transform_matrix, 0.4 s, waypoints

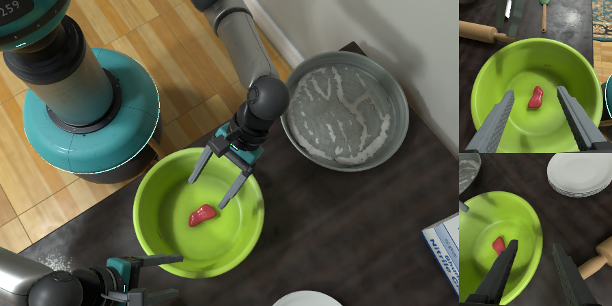R 513 -27 150, 25 58 -77, 72 -64 -25, 52. L 419 114 159, 17 -64 -75, -96 -26 1, 64. Camera 565 44 937, -23 18 -96, 57 82 2
right matrix: 0.645 0.723 0.248 0.513 0.497 -0.643 0.583 -0.027 0.580 -0.253 -0.774 0.150; gripper: 0.052
left matrix: 0.201 -0.965 0.169 0.419 -0.723 -0.262 -0.639 0.114 0.661 0.006 -0.750 0.159; gripper: 0.064

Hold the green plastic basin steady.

right matrix: 0.645 0.723 0.246 0.513 0.497 -0.642 0.583 -0.027 0.580 -0.254 -0.774 0.146
left matrix: 0.178 -0.973 0.147 0.432 -0.744 -0.231 -0.627 0.090 0.644 0.003 -0.765 0.147
